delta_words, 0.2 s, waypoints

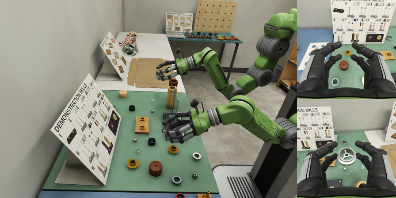R 81 431 968, -91 41 6, 6 0 100, 42, tips 18 -29 147, 18 29 146, -18 32 147, -18 -32 147. L 90 467 550, -90 44 6, 6 0 100, 24, tips 18 20 147, 18 -20 147, -18 -20 147, -18 20 146. Base. Camera 1480, 2 52 85, 100 -5 0

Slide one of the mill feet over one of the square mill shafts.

R right 23 up 4 near 46 cw 4 open 1t500500500i500500500m500485497r500514497 L right 0 open 1t500500500i500500500m500500500r500500500 B500500500
